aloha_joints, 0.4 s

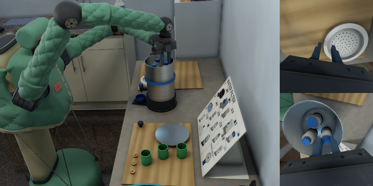R joints 146 8 -145 89 -26 67 104, 792 -13 283, 0 1 -100, 92 40 0, 26. L joints 101 58 -97 110 -85 90 -153, 728 316 70, 0 0 -100, -42 -91 0, 32. Torso joints 473. Base. Camera 832 -1430 984, -12 84 -53, 99 9 -8
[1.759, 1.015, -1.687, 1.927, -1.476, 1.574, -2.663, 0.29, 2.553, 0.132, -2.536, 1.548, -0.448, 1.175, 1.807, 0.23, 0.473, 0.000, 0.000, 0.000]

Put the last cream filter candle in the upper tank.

[1.760, 1.014, -1.686, 1.927, -1.475, 1.576, -2.662, 0.29, 2.567, 0.115, -2.562, 1.551, -0.421, 1.162, 2.440, 0.13, 0.472, 0.000, 0.000, 0.000]
